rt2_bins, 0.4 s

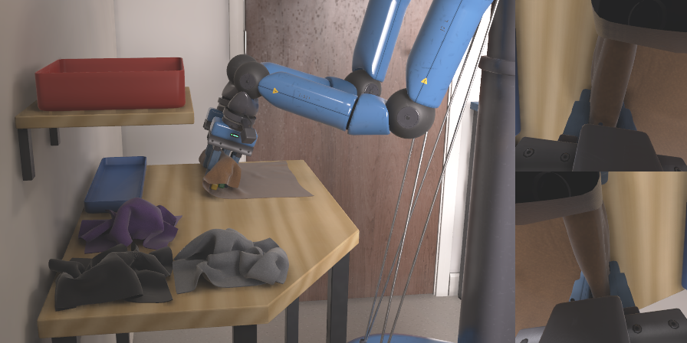R 548 -86 23, 32 9 -94, 95 0 33, 23. L 548 28 23, 33 -9 -94, -94 0 -33, 29. Base. Camera 638 1354 402, -13 -96 -27, -99 13 0

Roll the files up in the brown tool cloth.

0 127 128 132 128 77 127 204 126 128 132 127 76 128 188 128 128 128
